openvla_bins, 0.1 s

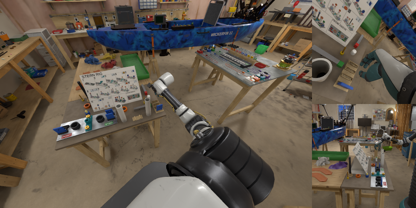R 12 -77 821, 1 68 73, -35 -68 64, 14, tips 15 32 124, 24 61 126, 6 61 125, -10 41 66, -21 39 60. Base. Head -41 47. Camera 1546, 0 -68 -73

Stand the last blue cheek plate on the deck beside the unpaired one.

128 128 128 128 128 128 38 128 128 128 128 128 128 128 128 128 128 128 128 128 128 128 127 127 127 128 128
